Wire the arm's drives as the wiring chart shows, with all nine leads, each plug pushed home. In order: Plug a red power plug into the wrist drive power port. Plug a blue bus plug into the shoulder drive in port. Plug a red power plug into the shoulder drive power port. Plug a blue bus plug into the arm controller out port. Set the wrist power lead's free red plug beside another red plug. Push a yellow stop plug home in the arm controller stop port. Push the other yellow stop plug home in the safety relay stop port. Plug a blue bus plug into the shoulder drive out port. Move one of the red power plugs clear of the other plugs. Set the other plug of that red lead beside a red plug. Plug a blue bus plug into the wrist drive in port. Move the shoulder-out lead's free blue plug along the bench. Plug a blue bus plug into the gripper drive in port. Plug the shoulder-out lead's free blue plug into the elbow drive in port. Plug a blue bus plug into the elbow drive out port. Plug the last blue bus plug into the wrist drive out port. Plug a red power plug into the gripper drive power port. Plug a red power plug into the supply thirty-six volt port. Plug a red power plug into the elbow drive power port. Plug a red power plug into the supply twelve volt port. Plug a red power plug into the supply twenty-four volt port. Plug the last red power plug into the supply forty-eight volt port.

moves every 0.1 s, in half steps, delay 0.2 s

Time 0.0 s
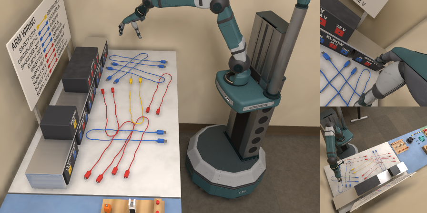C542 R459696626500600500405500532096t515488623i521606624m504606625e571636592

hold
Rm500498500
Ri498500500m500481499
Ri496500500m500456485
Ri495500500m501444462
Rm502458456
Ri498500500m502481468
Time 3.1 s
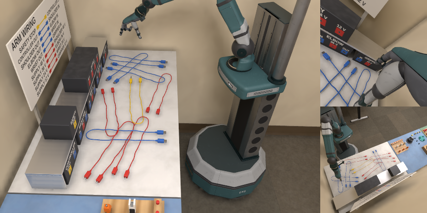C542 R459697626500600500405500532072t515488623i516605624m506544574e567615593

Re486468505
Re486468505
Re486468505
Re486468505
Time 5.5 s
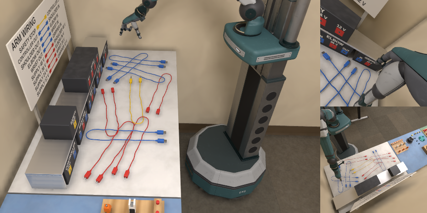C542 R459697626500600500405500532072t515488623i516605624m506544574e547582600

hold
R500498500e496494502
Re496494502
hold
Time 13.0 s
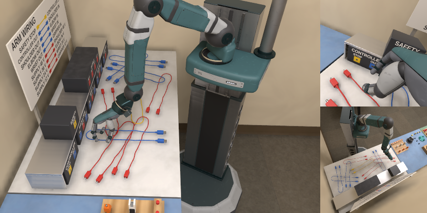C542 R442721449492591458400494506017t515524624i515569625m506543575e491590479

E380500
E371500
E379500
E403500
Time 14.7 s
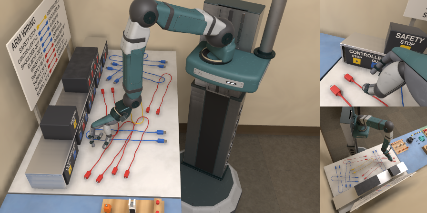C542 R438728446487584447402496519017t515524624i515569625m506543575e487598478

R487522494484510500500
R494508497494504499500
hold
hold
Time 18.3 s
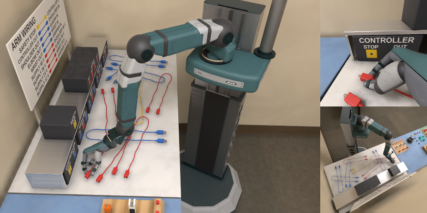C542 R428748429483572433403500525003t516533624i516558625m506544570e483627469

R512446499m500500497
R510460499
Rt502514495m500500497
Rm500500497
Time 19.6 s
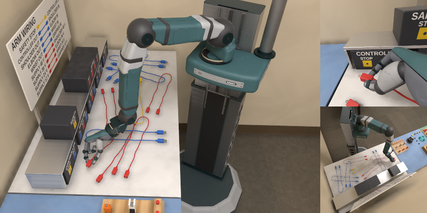C542 R431735436481571432405503530004t516533624i516558625m507545563e484614472

R502478609489532487500t503520493i504480492
R502488611487534487500t503524491i504477490
R502496613487536487500t503527489i504475488
R502500613487536487500t504529487i502472485
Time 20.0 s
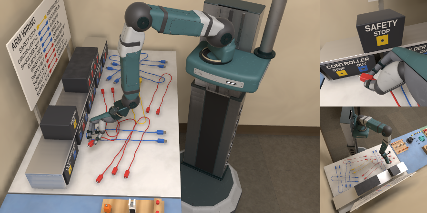C542 R431729458472568432415515550003t516533624i518558625m507545563e482605483

R502502613487536489500t505530486i503470484
R502500613487538489500
R502500613487538491500
R501500615487538491500
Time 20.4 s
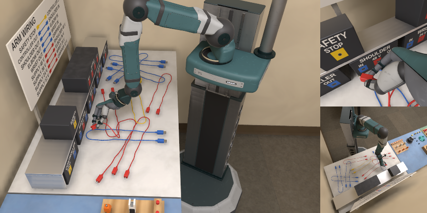C542 R431729481460564435433528569003t515534624i517558625m507545563e480602496

R504502613487538491500
R504504613487538491500
R504506613487538492500
R502514611487538492500
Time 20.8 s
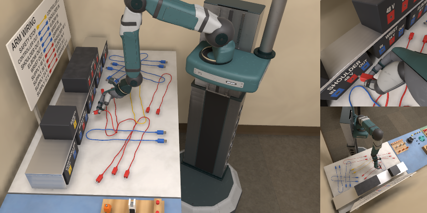C542 R430729505447561441457540581003t516534624i517558625m507545563e479600510

R502526609487538492500
R503536603489534495500
R504540593491530495500
R503536579490526497500
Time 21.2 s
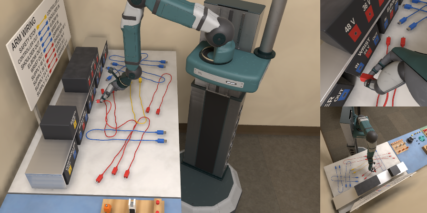C542 R430733527435559452482550585003t516534624i517558625m507545563e480601524

R503528561492520497500
R504518541496512498500
Rt506527489i505473487
R501500506500502500500t505520492i503480491m500500499
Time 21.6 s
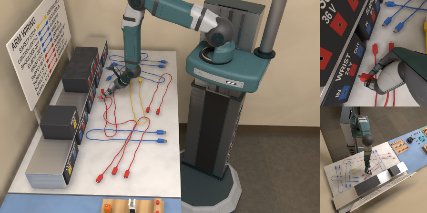C542 R430740542429558460498556583003t516534624i517558625m507545563e480607533

Rt504513496i502487495
R502500502t501513496
hold
hold
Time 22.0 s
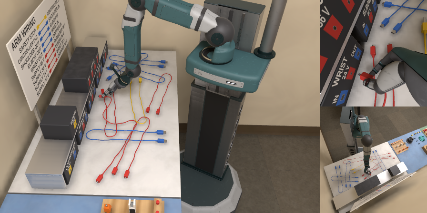C542 R430740543429558461500556583003t519534624i516559625m507545562e480608535

R496504500508492503500
R492510499516484504500
R486512500518482504500
R480508502514484504500
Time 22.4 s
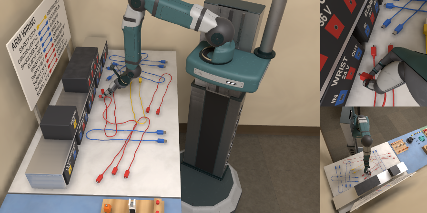C542 R429741543430559460496553585004t519533624i516559625m507545562e480609535

R476504499508490503500
R478502500t499513496m500500501
R488500501
R498500502500500500500
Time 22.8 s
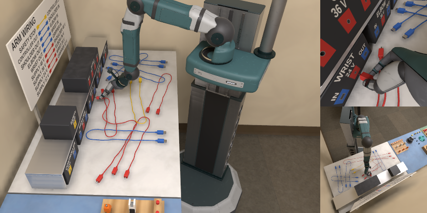C542 R425743543432561458486545588004t519533624i516559625m507545562e479613535

hold
hold
R498500500496504498500
R496500500492506495500
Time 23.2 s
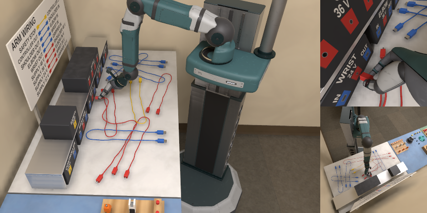C542 R424743543432561458486545588004t518533624i516559625m507545563e479613535

R494500499
R494500501
R492500501
R494500499t498514496
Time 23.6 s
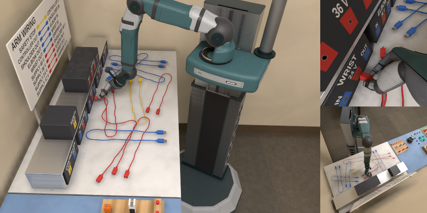C542 R423743543432561458489548587004t518533624i516559625m507545563e479612535

R494500499
R494500499
R494498499t501515495i503484494
R496498500500500500500t502518493i504481492
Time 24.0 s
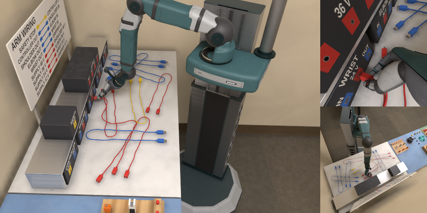C542 R422743543433561458489548587004t516533624i516559625m507545563e479613534

Rt502521492i504478491
Rt502524490i504475488
Rt502526489i503472486
Rt503529487i506470485
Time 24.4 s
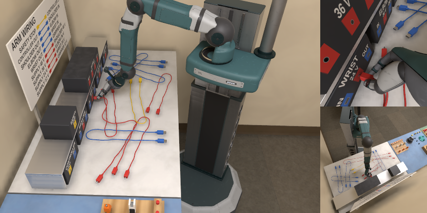C542 R422743544433561458490549587003t517534624i517559625m507545563e479613534

Rt503529486i506470484
R492498495
R487494492
R483492492
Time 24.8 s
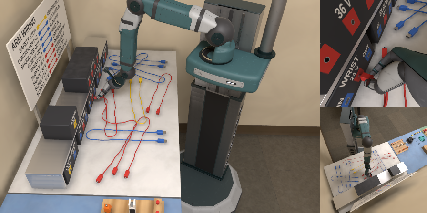C542 R422743543433561458490549587002t516534624i516559625m507545563e479613534

R481494494500498502500
R477496493
R474496495
R472496495
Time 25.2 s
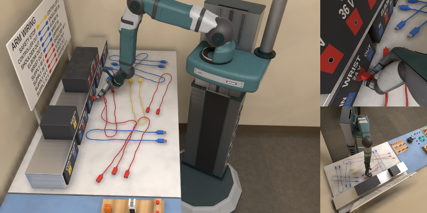C542 R421742543433561457490549586002t517535623i516560625m507545563e479612534

R470496495
R474496495
R476494495
R482496496
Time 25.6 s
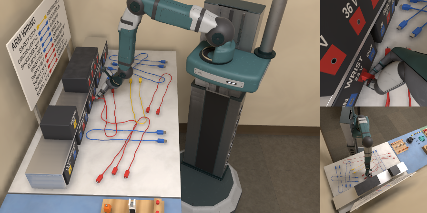C542 R420742543433561457490550586002t516536623i516560625m507545563e479613534

R488496497
R492498497
R494498497
R494498497500500502500
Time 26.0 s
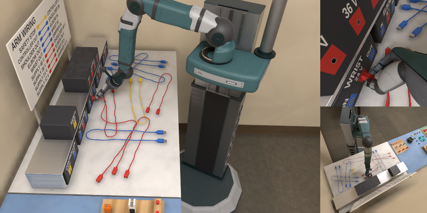C542 R420742543433561457490549586002t516536623i516560625m507545563e479612534

hold
hold
R500500500500500500500
hold
hold
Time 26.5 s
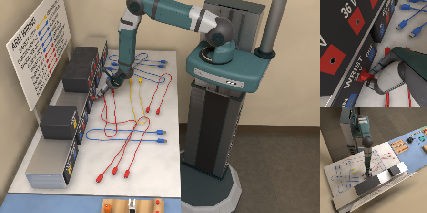C542 R420743543433561457490549586002t516536623i516560625m507545563e479613534

Rt502529487i506469485
Rt501521492i504478491
Rt500506498i501493498
Rt500499500i499501500
Rt500497500i499503500
Rt500495500i500505500
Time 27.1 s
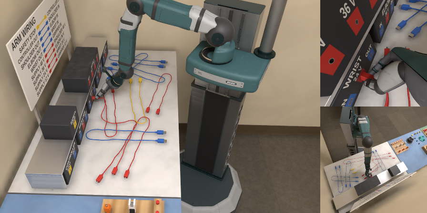C542 R420743543433561458490549586004t517534623i516560625m507545563e479613534

Rt499491500i500509499m500500502
Rt499492501i500507500m500499507
Rt499495501i499504500m500500506
R506498499m500500506
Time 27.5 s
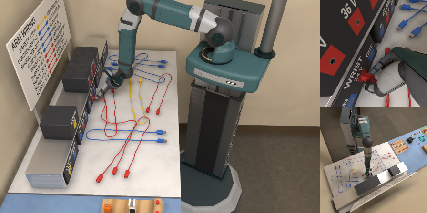C542 R420743543433561458490549586014t516527624i516567625m507545564e479613534

R530488497m500500505
R555474492m500499504
R569458479502498498500m499499503
R571454462503492494500
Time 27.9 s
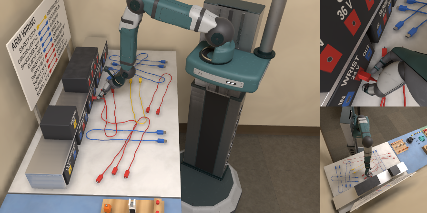C542 R424741543433561458490549587018t515524624i515570625m507544572e479611534

R569468437503482488500
R567486419504476484500
R564496411504472482500
R562498410504468482500
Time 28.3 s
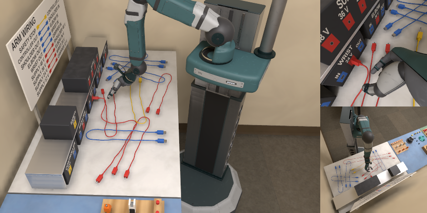C542 R440733533440565454486548587018t515524625i515570625m506543574e482600532

R562498410506466483500
R562496408506466483500
R562498408504464482500
R562498408506462485500
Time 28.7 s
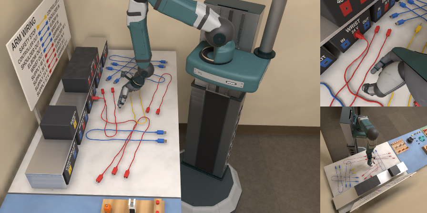C542 R454733515460574445472547584018t515524625i515570625m506543574e483595522

R563498406506458485500
R563498406506456485500
R563496406508454487500
R565498407507452489500
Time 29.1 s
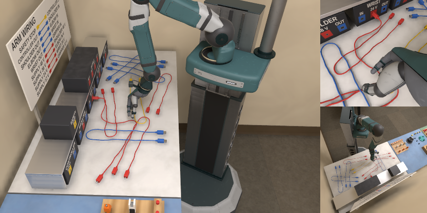C542 R469733497486580441454547575018t515524625i515570625m506543574e483591509

R567498407507448493500
R569496407508442497500
R568496409508440501500
R570498411506440501500
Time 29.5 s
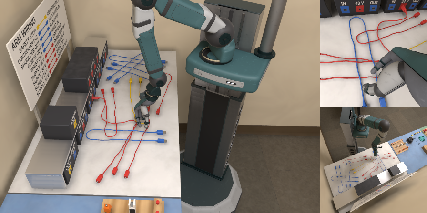C542 R484732479512583446433547557018t515524625i515570625m506543574e487589492

R568498413506440503500
R568496415506438503500
R570496415506438505500
R570498413504438504500
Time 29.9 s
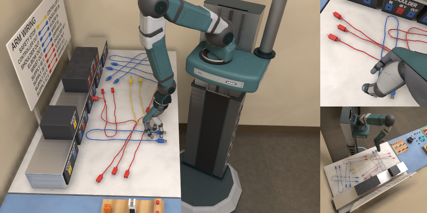C542 R499732463532586461413543525018t515524625i515570625m506543574e494588474

R570498413504440504500
R572496413504440504500
R576496416504438504500
R581496422503438506500
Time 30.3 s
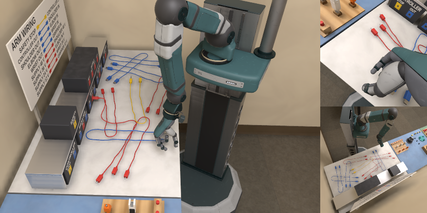C542 R514732448542589482409540486018t515524625i515570625m506543574e508587458

R589498439503438506500
R599498457503440506500
R607496476503440506500
R612496488501440506500
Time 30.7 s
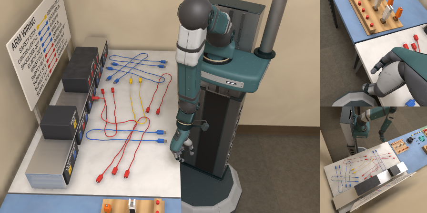C542 R531731435541591504423537449018t515524625i515570625m506543574e525585447

R611498494501440506500
R611498498501440506500
R611498498501438506500
R611498498499438506500
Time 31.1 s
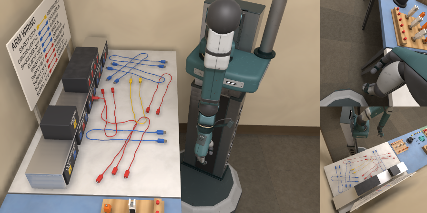C542 R552731435530593522450535421018t515524625i515570625m506543574e543584440

R611498500499440506500
R610496502499440506500
R612496502499440506500
R614498505497440506500
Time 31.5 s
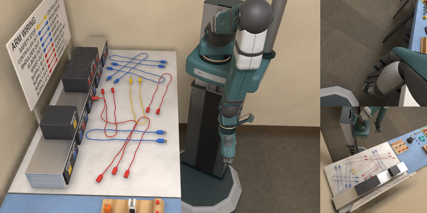C542 R573730436513594532488534407018t515524625i515570625m506543574e564584440

R618498507492440503500
R619496513486440500500
R618496521480442498500
R618498527475446493500
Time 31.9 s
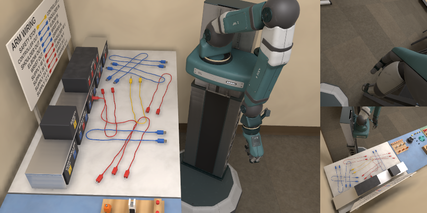C542 R595730437494595531529531409018t515524625i515570625m506543574e584583445

R617498531471448489500
R617498533471452487500
R615498533472454485500
R613500533470456483500
